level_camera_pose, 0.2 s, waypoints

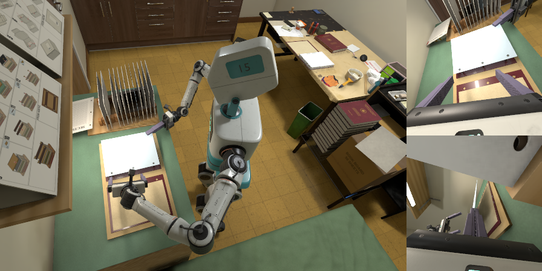R -197 1076 776, -73 5 -68, -4 99 12, 1. L -251 1029 467, -29 71 64, 95 16 26, 128. Base. Camera 1151, 9 80 59, 99 -12 0
R451769444427505432496599512001 L437757367471571564595516526128 B500500500

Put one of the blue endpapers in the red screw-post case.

R451770444427506432496599512000 L437757367471571564595515526128
